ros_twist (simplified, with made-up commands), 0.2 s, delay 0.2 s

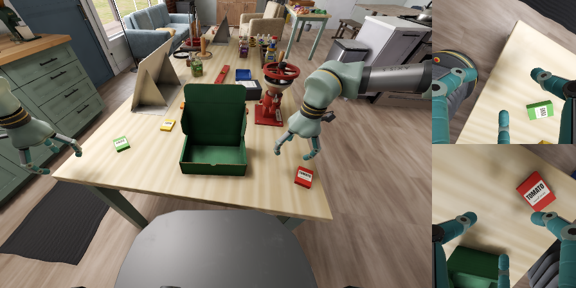R 467 -262 884, 0 1 -100, -97 23 0, 87, tips 0 -52 146, 45 26 146, -45 26 146. L 427 514 886, 0 0 -100, 66 75 0, 87, tips 0 51 147, 44 -26 146, -44 -26 146. Base. Head 0 47. Camera 105 1 1297, 68 0 -73, 0 -100 0

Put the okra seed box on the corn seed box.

right_twist: {linear: {x: 0.002, y: 0.000, z: -0.001}, angular: {x: 0.00, y: 0.00, z: 0.00}}
right_gripper: {position: 0.087}
right_thumb: {thumb_x: 0.000, thumb_y: 0.000, thumb_z: 0.000}
right_index: {index_x: 0.000, index_y: 0.000, index_z: 0.000}
right_middle: {middle_x: 0.000, middle_y: 0.000, middle_z: 0.000}
left_twist: {linear: {x: 0.001, y: -0.001, z: -0.002}, angular: {x: 0.01, y: 0.00, z: 0.00}}
left_gripper: {position: 0.087}
left_thumb: {thumb_x: 0.000, thumb_y: 0.000, thumb_z: 0.000}
left_index: {index_x: 0.000, index_y: 0.000, index_z: 0.000}
left_middle: {middle_x: 0.000, middle_y: 0.000, middle_z: 0.000}
cmd_vel: {linear: {x: 0.056, y: 0.080}, angular: {z: -0.39}}
head: {pan: 0.00, tilt: 0.00}
